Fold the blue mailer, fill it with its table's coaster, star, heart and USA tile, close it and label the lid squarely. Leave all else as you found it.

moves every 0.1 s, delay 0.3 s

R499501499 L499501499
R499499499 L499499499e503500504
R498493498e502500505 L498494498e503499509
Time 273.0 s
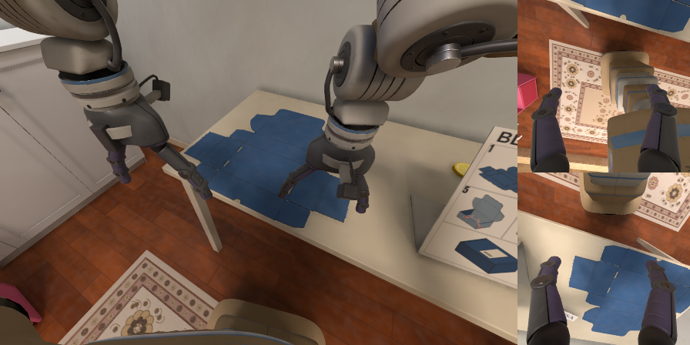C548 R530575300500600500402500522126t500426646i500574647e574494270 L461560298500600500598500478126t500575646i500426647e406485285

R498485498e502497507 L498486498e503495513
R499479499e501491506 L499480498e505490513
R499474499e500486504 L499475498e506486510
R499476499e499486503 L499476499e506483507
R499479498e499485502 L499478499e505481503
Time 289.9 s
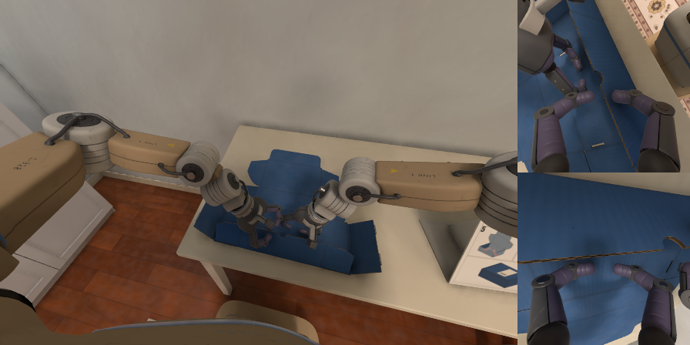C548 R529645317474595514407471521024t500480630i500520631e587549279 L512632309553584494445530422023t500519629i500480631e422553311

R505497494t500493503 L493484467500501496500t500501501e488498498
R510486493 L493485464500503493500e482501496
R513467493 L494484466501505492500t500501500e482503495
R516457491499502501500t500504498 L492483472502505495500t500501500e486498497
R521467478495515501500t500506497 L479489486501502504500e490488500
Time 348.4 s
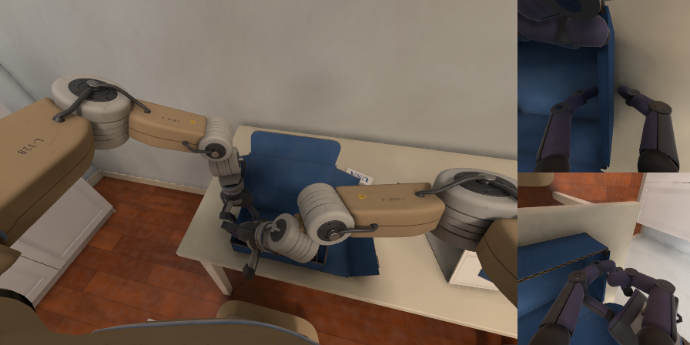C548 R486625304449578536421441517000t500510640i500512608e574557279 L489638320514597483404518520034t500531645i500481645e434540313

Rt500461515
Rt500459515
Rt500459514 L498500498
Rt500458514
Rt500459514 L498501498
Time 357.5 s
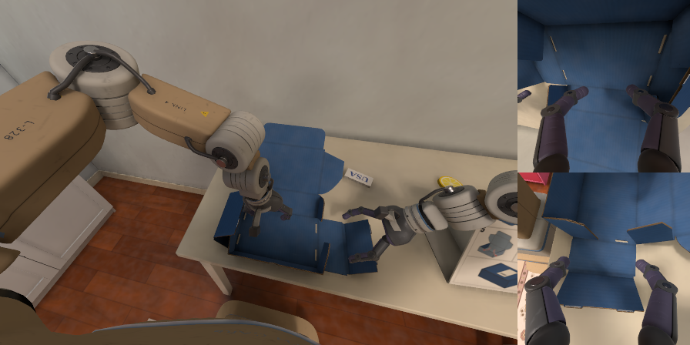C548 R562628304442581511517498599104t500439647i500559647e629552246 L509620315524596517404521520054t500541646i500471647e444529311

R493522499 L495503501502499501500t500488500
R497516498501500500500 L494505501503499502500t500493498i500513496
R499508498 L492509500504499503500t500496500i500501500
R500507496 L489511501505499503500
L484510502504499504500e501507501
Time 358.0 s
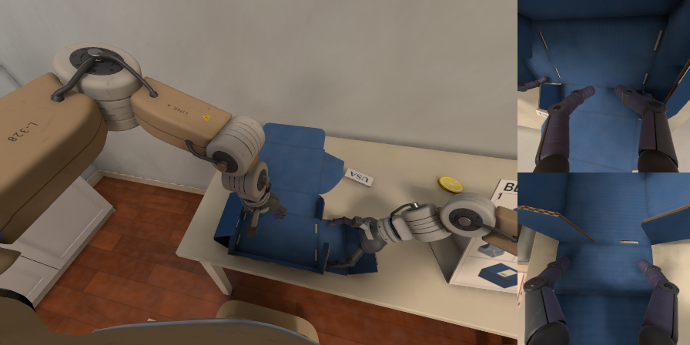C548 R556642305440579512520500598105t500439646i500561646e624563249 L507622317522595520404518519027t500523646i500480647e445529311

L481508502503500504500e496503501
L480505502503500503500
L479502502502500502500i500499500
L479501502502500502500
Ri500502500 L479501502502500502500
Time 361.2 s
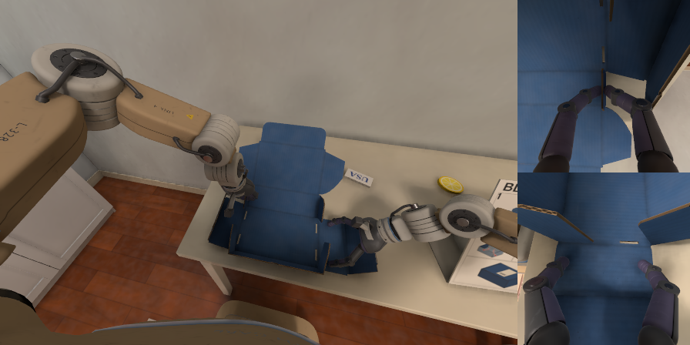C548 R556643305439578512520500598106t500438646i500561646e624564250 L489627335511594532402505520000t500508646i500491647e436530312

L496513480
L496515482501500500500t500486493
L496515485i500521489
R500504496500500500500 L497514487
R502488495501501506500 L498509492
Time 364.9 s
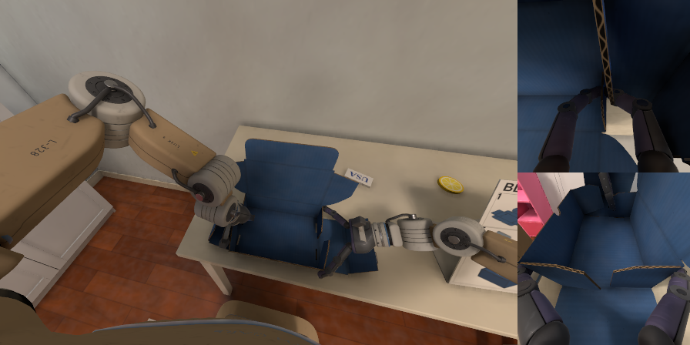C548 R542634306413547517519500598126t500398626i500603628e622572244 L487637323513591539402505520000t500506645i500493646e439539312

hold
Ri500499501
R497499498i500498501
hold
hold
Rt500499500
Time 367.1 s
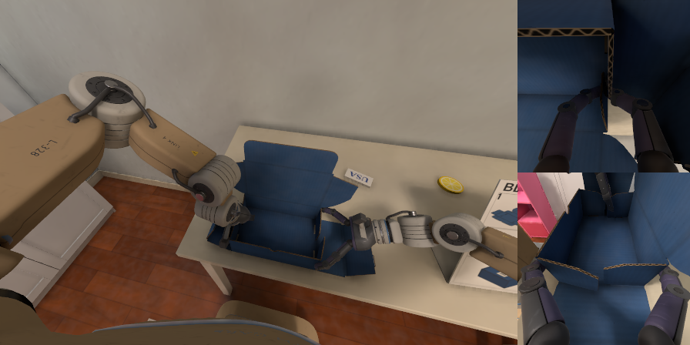C548 R542634308413547517519501598126t500410636i500586638e622571245 L487637323513591539402505520000t500506645i500493646e439539312

Rt500501500 Lt500502500i500498500
Ri500499500 Lt500504500i500496500
Ri500499500 Lt500510500i500490500
Rt500501500i500499500 Lt500525500i500477500
Rt500501501 Lt500532500i500469500
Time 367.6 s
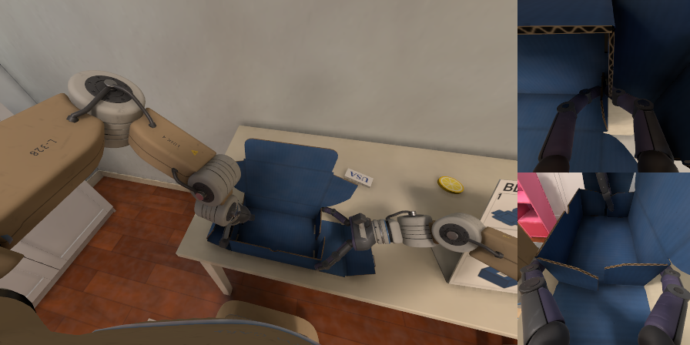C548 R542634308413547517519500598126t500409635i500589637e622571245 L487636323513591539402505520001t500509646i500491647e439538312

Ri500497502 Lt500535500i500464500
Rt500504503i500492504 Lt500527499
Rt500506504i500490506 Lt500520498i500485499
Rt500505503i500492505 Lt500513498
Rt500503502i500496503
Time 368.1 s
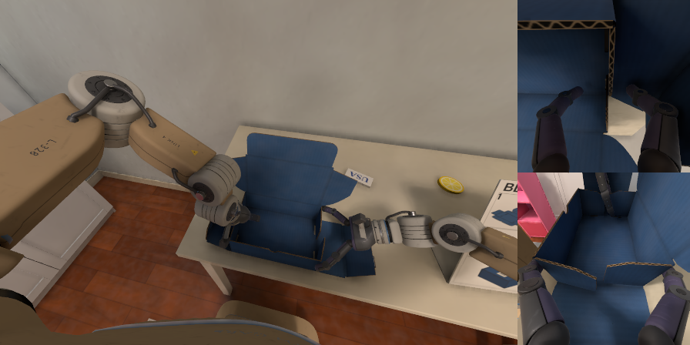C548 R542634308413547517519500598126t500407634i500591636e622571245 L487636323513591539402505520076t500548646i500455647e439539312

Rt500502501i500498501 Lt500503500
Ri500499501 Lt500499500
Ri500499500 Lt500497500
Rt500501501i500499500 L499498497t500496501
L497490495498500501500t500496501
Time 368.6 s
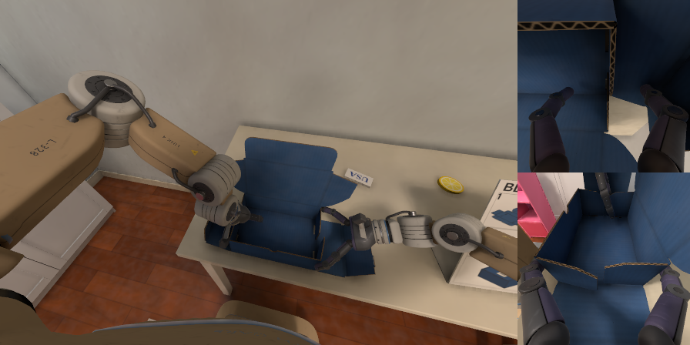C548 R542634308413547517519500598126t500408635i500588637e622571245 L487636323513591539402505520102t500564645i500445646e439539312

Ri500499501 L494478492494501502500t500496501e490481501
Rt500502501 L494468490490501501500t500496501e484473500
Ri500498501 L497461491487501500500t500497501
L498459493485501497500
L495459494484502494500
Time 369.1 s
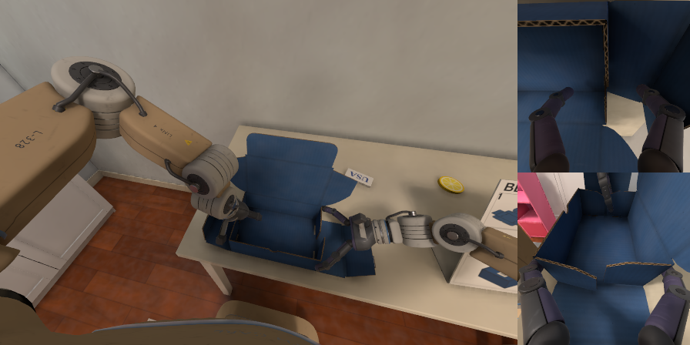C549 R542633308413547517519500598126t500407634i500591636e622571245 L485630322512593534402505521096t500558646i500445646e438534312

L488465497485502489500
L478474502486502483500
Ri500496503 L468489505488502479500
Rt500503502i500495503 L462504506491501476500
L463517506494500475500e442536470
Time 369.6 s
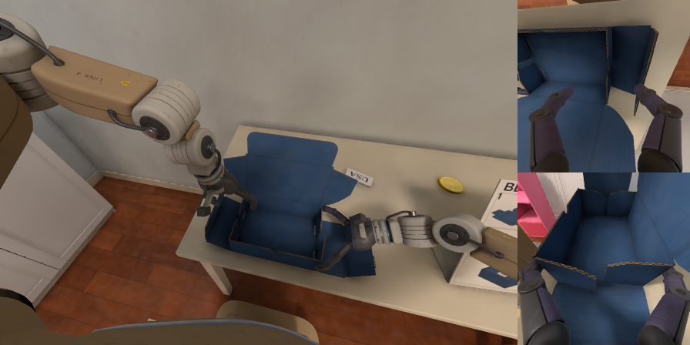C548 R542633308413547517519500598126t500407634i500591635e622571245 L482610320524597509405522520093t500555647i500445646e418521309

L468527506496500477500
Ri500497502 L476529504497500482500
L485527501497500487500
Rt500502501 L494519499499500492500
Ri500498501
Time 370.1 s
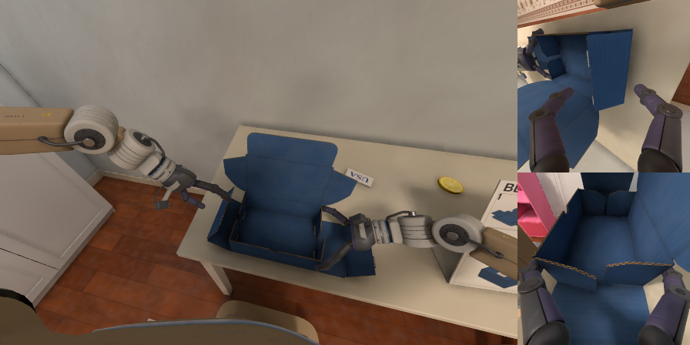C548 R543634308414547517519500598126t500407634i500590636e623571245 L467616323562579496423561516093t500555647i500445646e382535293

L500502498
L500500498500500500500
Rt500503502i500496503
Rt500504503i500493504
Rt500505503i500492505
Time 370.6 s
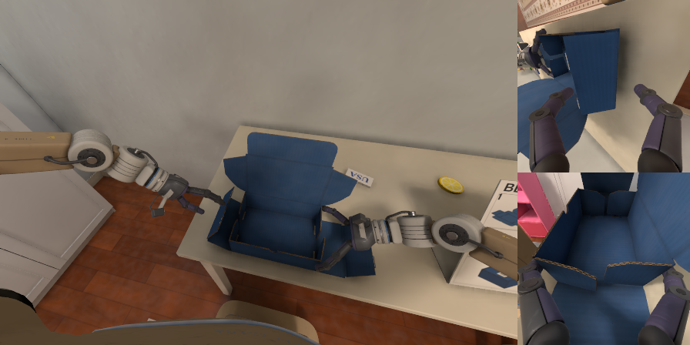C548 R542634308413547517519500598126t500407634i500591635e622572245 L464622324569572495429569515093t500555647i500445646e378542289

Rt500507504i500488506 L507504496499500499500
Rt500509505i500485507 L519511494499501496500
Rt500509505 L526513493498501494500
Rt500509505i500489505 L525511493498500493500
Ri500489505 L519501494499500493500
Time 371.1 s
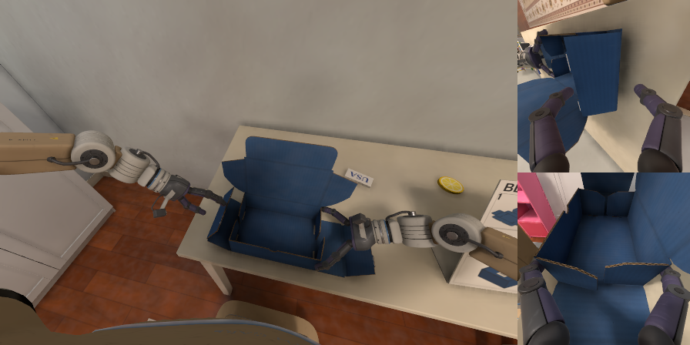C548 R542634308413547517519500598126t500409635i500587638e622572245 L466623323570571494431570515093t500555647i500445646e379543290

L512488495499500493500
L511479495499500493500
L516479494498500492500
L520484494498500490500t500500499
L523490493498500489500
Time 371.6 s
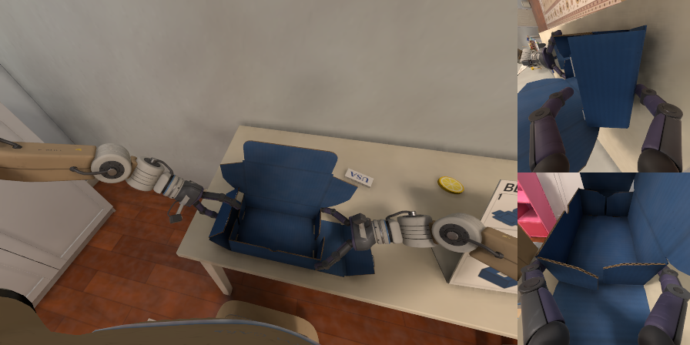C548 R542634308413547517519500598126t500410636i500585639e622571245 L477623321579561491440579513094t500556647i500445646e383548293

L518496494498500491500e517511512
L510499495499500495500t500498500
Lt500497500
Lt500496501
L500500498
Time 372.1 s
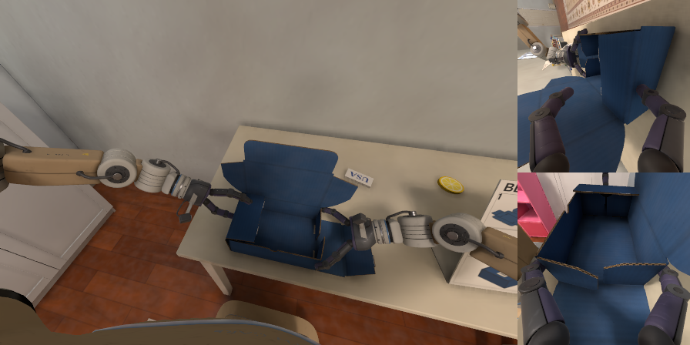C548 R543634308413547517519500598126t500410636i500585639e622571245 L486617319587548489453588510096t500558645i500445646e384551293

L499501498499500497500t500497501i500513500
L496503499499500494500t500498501
L494507499499500493500i500512500
L495513499499500495500i500512500
L498518498499500499500i500512500
L500521498501500503500i500512500
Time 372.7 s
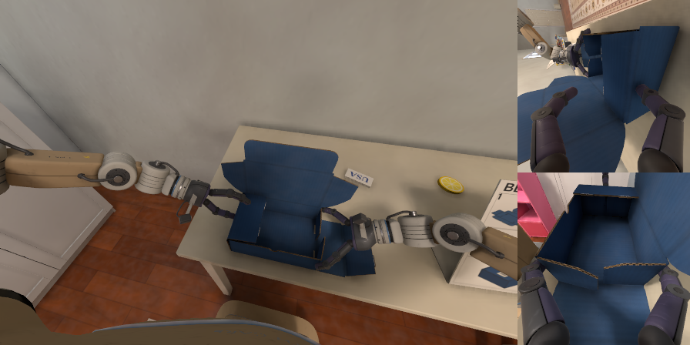C548 R543634308413547517519500598126t500410636i500585639e622571245 L486617319589544489457590510086t500557646i500454646e384552293

L503520497503499510500i500512500
L507517496504499518500i500512500
L508512496505500523500i500512500
L507510497505500525500t500489500i500505499
L506509497505501526500t500487500i500504498e539481528
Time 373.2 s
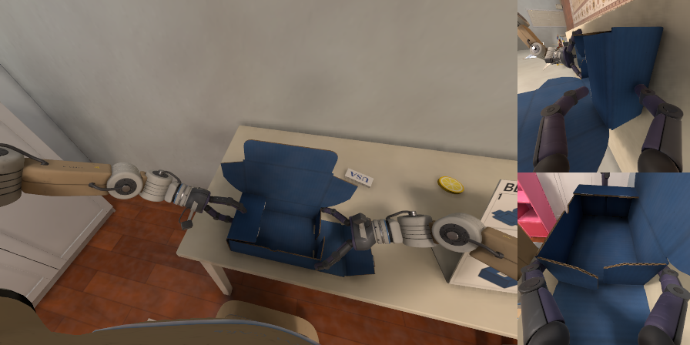C548 R542633308413547517519500598126t500410636i500585639e622571245 L485626319588546489455589510068t500556646i500471647e387556294

L505510497505501526500t500486499i500507497e547479529
L503509498504502524500t500491499i500508498e548483525
L501506498501502516500t500493499i500508498e541492518
L500504498499502510500t500492499i500509498e532495512
L498504498498502508500t500492499i500509498
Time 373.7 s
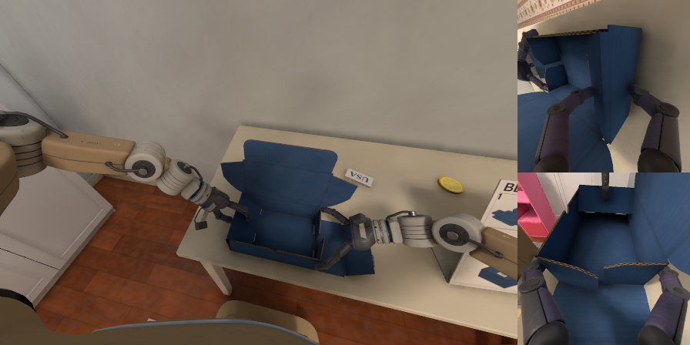C548 R542633308413547517519500598126t500410636i500585639e622571245 L488632319560580494422560517046t500544646i500481645e399546304

L498504498498501508500t500491499i500510498
L498504498498501508500t500491499i500511497
L498504498498502507500t500491499i500512497
L498504499498502507500t500490499i500511497
L498504499498501507500t500490498i500511497
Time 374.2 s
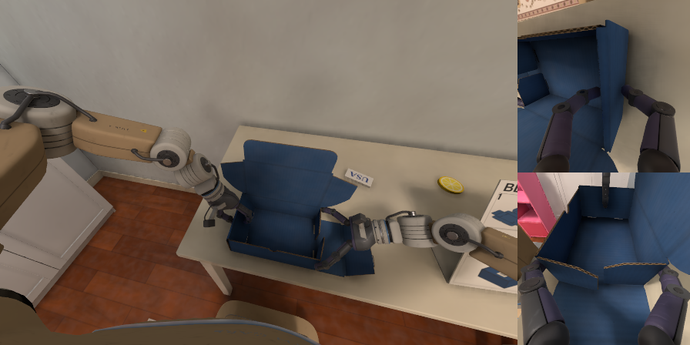C548 R542634308413547517519500598126t500410636i500585639e622571245 L488635319542591492412542519026t500533645i500490643e411542309

L498503498498501507500t500489497i500511496
L498504498497502510500t500489497i500512496
Rt500508504i500487506 L497506499496502515500t500489497i500513495
L497506498497501514500t500489497i500515493
Lt500489497i500518491
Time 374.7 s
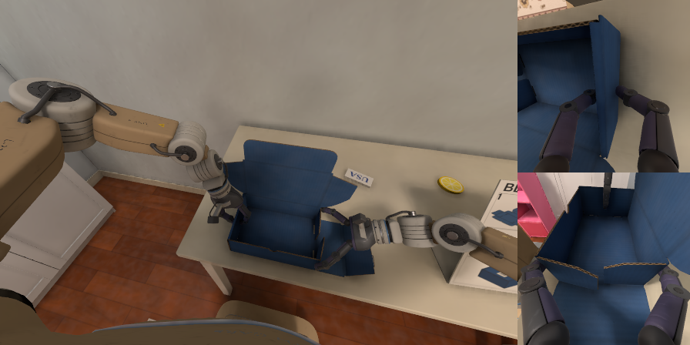C548 R542634308413547517519500598126t500410636i500585638e622571245 L487636319529595487407532520008t500525644i500500642e420540311

L496503498499500502500t500493499i500513494
Lt500497500i500508497
Lt500500501i500505498
Lt500501501i500503500
R497501497t500504502i500494503 Lt500503501i500501501
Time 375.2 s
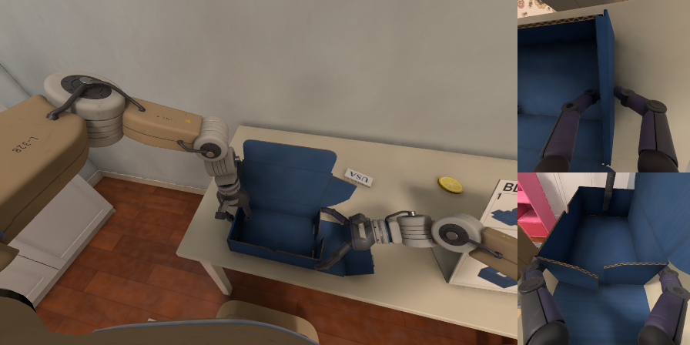C548 R542634308413547517519500598126t500410636i500585639e622572245 L486638319513598482404517521004t500521644i500500643e431539313

R493501496500502500500t500501500i500500501 L497503497t500503501i500500501
R494500495500503500500t500498498i500502498 Lt500503500
R499500494t500496497i500504498 Lt500499500i500501500
R507498487t500490492i500513493 Lt500499500
R516493474t500490491i500514491
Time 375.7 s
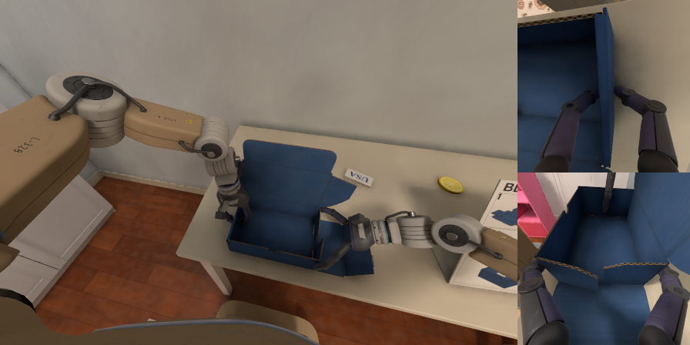C549 R541634308414547518520500598126t500409635i500587638e622572245 L486638319513598482404517521009t500524646i500498646e432539312

R514484467506497495500t500493494 Li500501500
R502473469515491488500t500498499i500503497e515477494
R490466478522486483500t500499499
R484464487526483479500
R482464492529482477500
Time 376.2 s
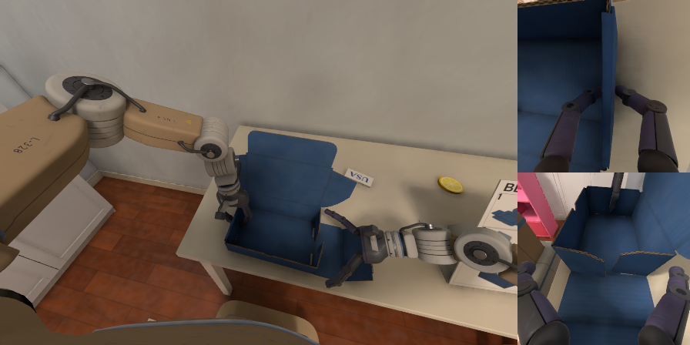C548 R546630299415549520521496598126t500400627i500602629e629569236 L486638319513597482404517521011t500525646i500497646e431539313

R482464493529482477500
R486472494523486481500
R493487496511493491500 Lt500501500
R497497498503498498500
Lt500499500i500501500
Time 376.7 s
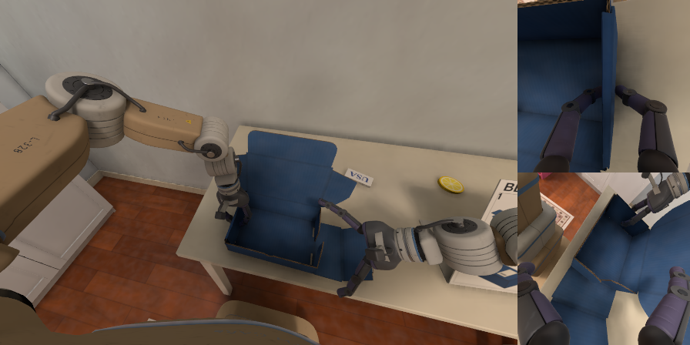C548 R540611292431568526482449584126t500399626i500601629e632556239 L486638319513597482404517521011t500525646i500497647e432539313

Lt500499500
hold
Rt500501501i500501500
Rt500521516i500487510
Rt500554528i500456525
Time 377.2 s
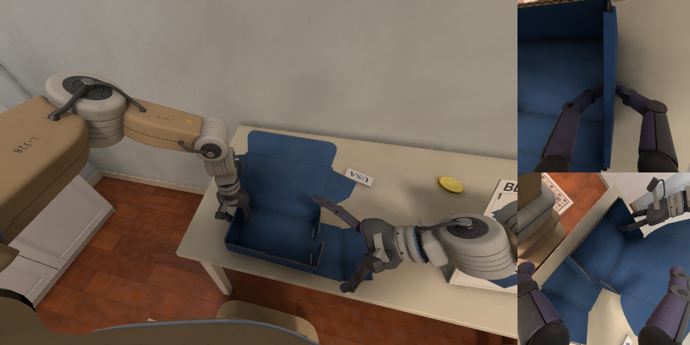C548 R538608291435570529473443577126t500399626i500601629e631554242 L486638319513597482404517521012t500525646i500497647e432539313

Rt500584524i500430526
Rt500599501i500425516
Rt500586479i500448505
Rt500553477
Rt500517490
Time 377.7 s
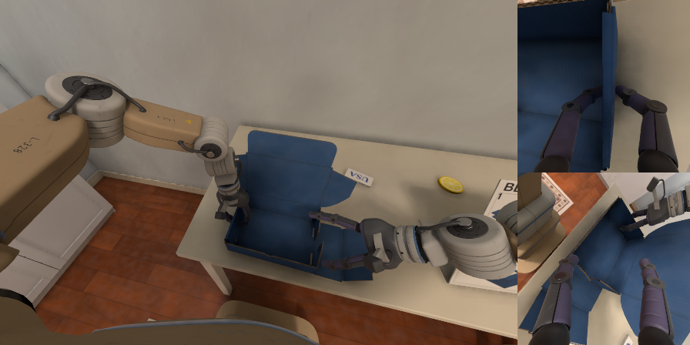C548 R538608291435570529473443578068t500468656i500553655e632554242 L486638319513597482404517521012t500525646i500496647e432539313

Rt500508494i500481495
Rt500498498i500477483 Li500502499
Rt500488499i500481463
Rt500483500i500486455
Rt500485502i500487464
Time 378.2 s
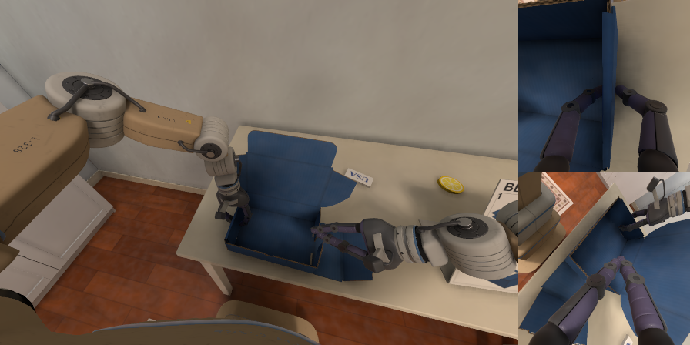C548 R538608291435570529473443578000t500518646i500527657e632554242 L486638319513597482404517521012t500525646i500496647e432539313

Rt500496499i500494478
Rt500495500i500501494
Ri500501496
R494501499501499498500t500498501i500500498
R475504503505494494500t500499501 L498501497500501500500
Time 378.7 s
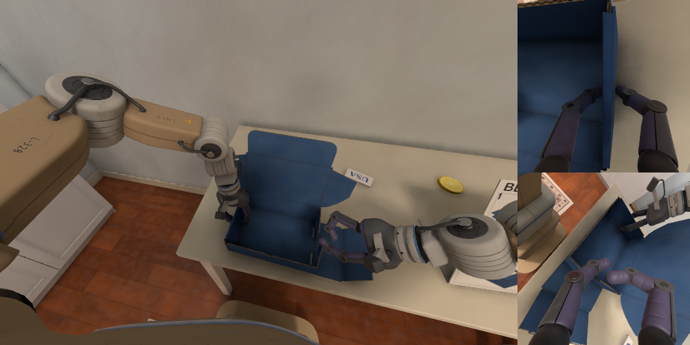C548 R538608291435570529473443578000t500503644i500512612e632554242 L486638319513597482404517521012t500525646i500497647e432539313

R456506507510490490500t500500501e463504552
R448506509512488489500e454502555 L498501498
R447506508513487488500t500501501i500499499e447501551 L498500497500501500500
R448506507513487488500e444499544 L499500497
R447506507513487488500t500501500e440496538
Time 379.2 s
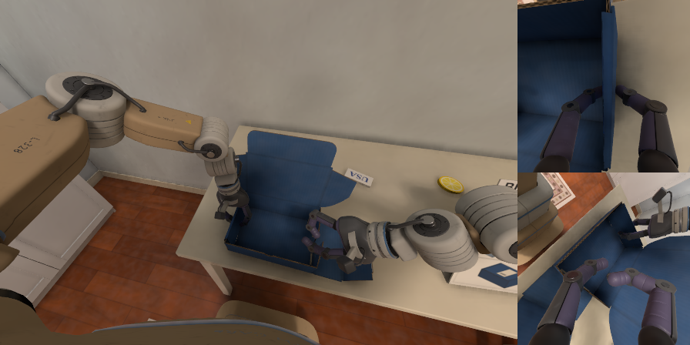C548 R526610294439573529460439568000t500499646i500512609e624555253 L486638319513597482404517522012t500525646i500497647e431539313

R448506507512488488500 L499500497500501500500
R448507507512488488500
R450507506512488489500 L500501497500501501500
R453509505511489490500
R463514504508493493500 L500500497500501500500
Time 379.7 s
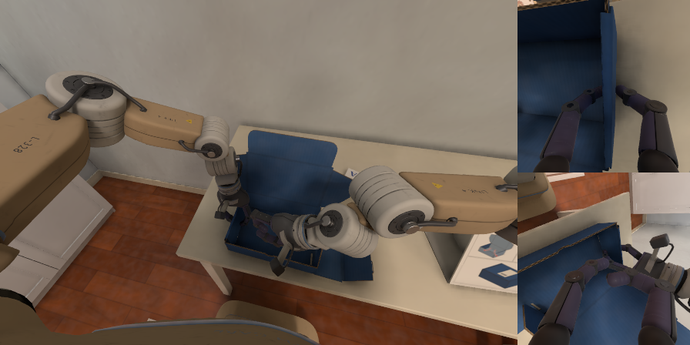C549 R499613300448578533433438541000t500500646i500511608e592552276 L486638319513597482404517524012t500526646i500497647e432539312

R475519502504496496500
R488518500
R499515498e504508498
R504513496
R504512496 L500501496
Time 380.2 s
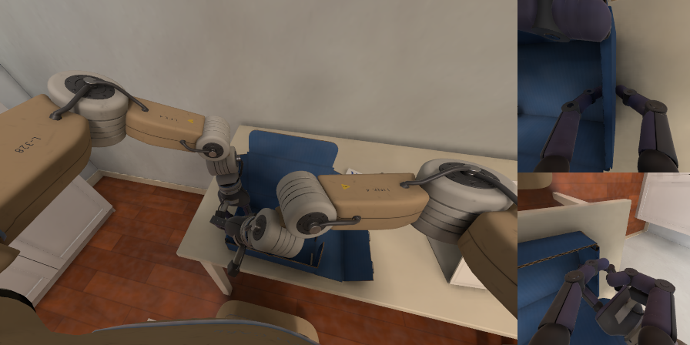C549 R480621304453580538420444521000t500500646i500511608e566553280 L487638319513597482405517525012t500526646i500497647e433538312

R502510496t500494503
Rt500493504
Rt500492505
Rt500491506
Rt500489507 Lt500495499i500506498
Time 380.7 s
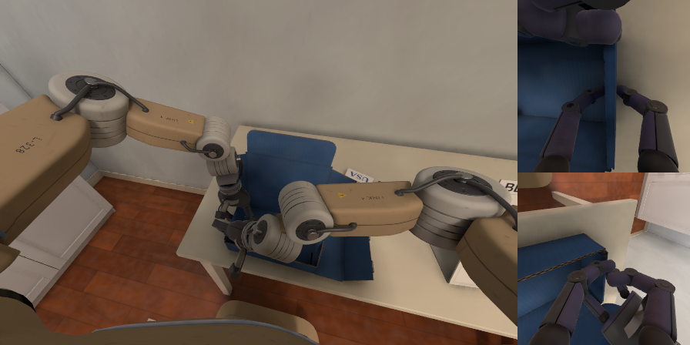C548 R481625304453579538421443521000t500510640i500511608e566557279 L487638319513597482405517525013t500527646i500497647e433539313

R500503496t500485508 L498500497t500484495i500520489
R499502496t500483509 L497500497t500473489i500533476
R499501497t500482509 L497500498t500469484i500536468
R499500497 L497500498
R500500497t500482509 Lt500470485i500537468
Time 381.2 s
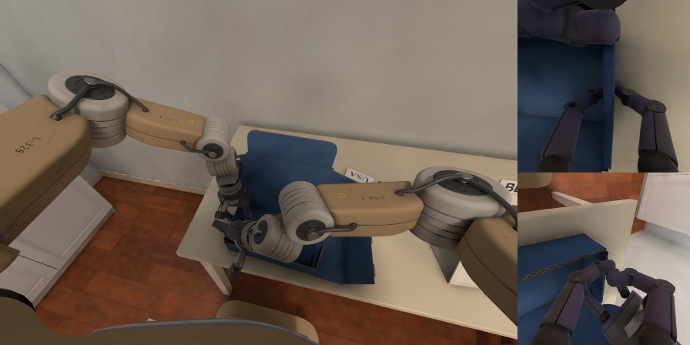C548 R481625304453579538421443521000t500509641i500511608e567557279 L486638319513597482405517525004t500522645i500502645e433539312

R500500497t500481508
R500499497t500482508 Li500538468
hold
R502505497
R504510496
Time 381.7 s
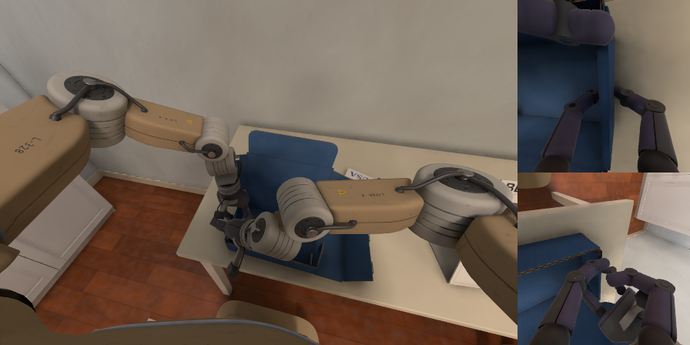C549 R480623304453579538421443521000t500500646i500511608e566555280 L486638320513597482405517525002t500521644i500501645e433539312

R505514496t500486504
R505516496t500485505
R503514496
Rt500479509
hold
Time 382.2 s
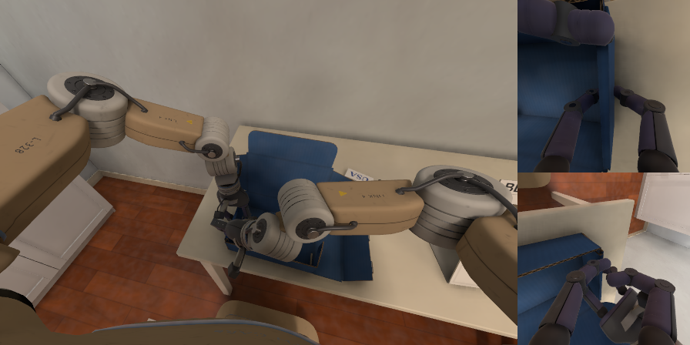C548 R480624304452579538421442521000t500504644i500511608e566556280 L486639320513597482405517525002t500520644i500501645e433539313

Rt500477510
Rt500475510
Rt500474510
Rt500473511 L499498497
Rt500472511
Rt500471511
Rt500469511
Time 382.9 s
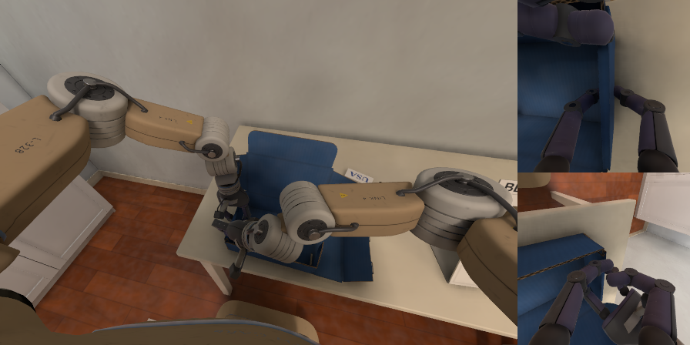C548 R481624304452579539421442521000t500507642i500511608e567557279 L486639320513597482405517525002t500520644i500501645e433539313

Rt500468511
Rt500467512 Lt500472487i500537470
R502513497t500466511 L499498497t500486495i500520488
R503515496t500465511 Lt500501500i500501500
R504517496t500464512 Lt500502500i500498500
R503518496t500463512 Lt500503499i500496499
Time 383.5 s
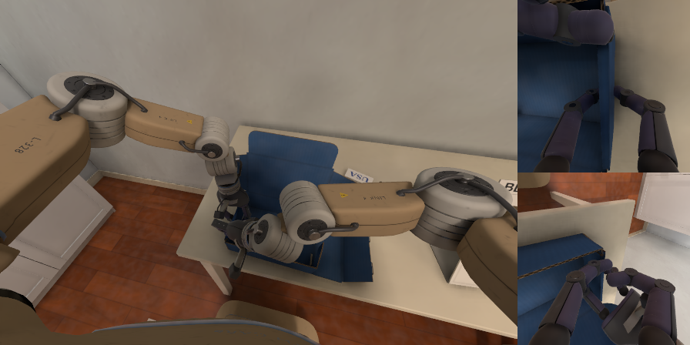C548 R480624304452579538421442521000t500505643i500511608e567557279 L486638320513597482405517525002t500520644i500501645e433539313

R503519496t500461512 Lt500507500i500484499
R503520496t500460513 Lt500509501i500479500
R503521496 Lt500505501i500483501
Rt500459514 Lt500499501
Rt500456515 Lt500494500i500497501
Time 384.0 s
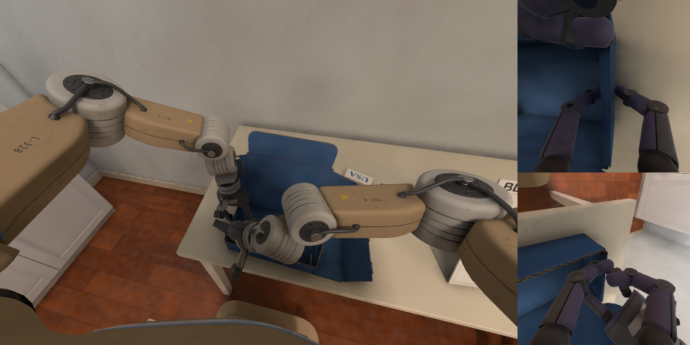C548 R481625305452578539422441521000t500507641i500511608e568558280 L486638320513597482405517525014t500526645i500495645e432539313

R501518496 Lt500492500
Rt500456516 Lt500493500
L499500498
hold
R500512496t500454516 Lt500497500
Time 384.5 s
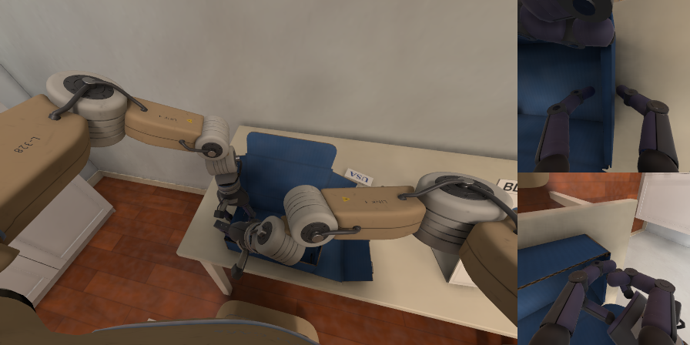C548 R481626304451578539422441521000t500511639i500511608e569559279 L486638320513597482405517525030t500526646i500479646e432539313

R499506497
R497501497
R496500498 Lt500496499
R496498498t500464510e495493502
R497496498t500466508e496492502
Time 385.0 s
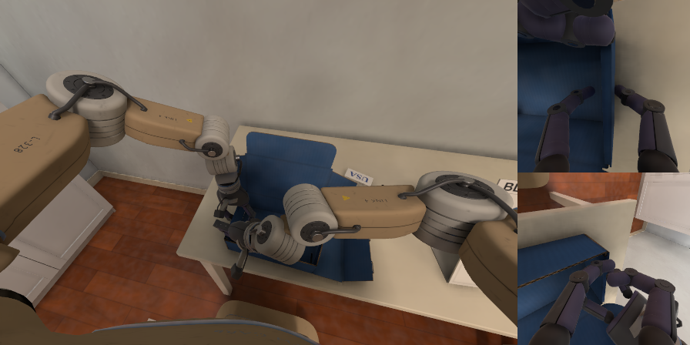C548 R481625304451578538422441521000t500507643i500511608e568558279 L486638320513597482405517525028t500523647i500479646e433538313

R497493499e497494501
R498491499t500477504e498493501
R500488497t500482502 Lt500499500
R503484495t500493500 Lt500501500
R504485495t500504499 Lt500502500
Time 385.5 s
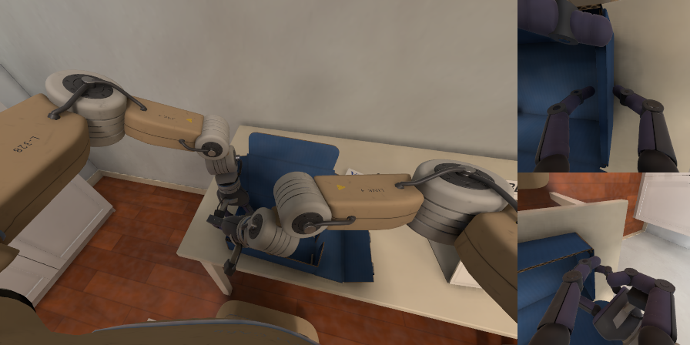C548 R478620304452579538421443521011t500484653i500511608e565554280 L486638320513597482405517525025t500521646i500479646e433538313

Rt500523495
Rt500525494
Rt500519494
Rt500512495
hold
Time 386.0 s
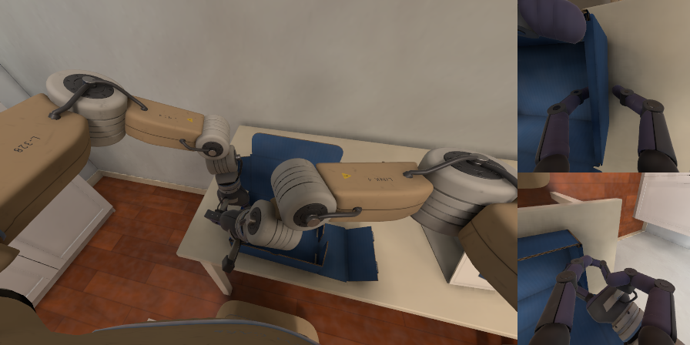C549 R479613304453580538421443521017t500478653i500511608e564549281 L486637320512597481405517525026t500521646i500479646e433538312

hold
R514498495 L500497497
R533496490 L500492497
R546495486e550498498 L501488498
R549494485e555497495 L501486498
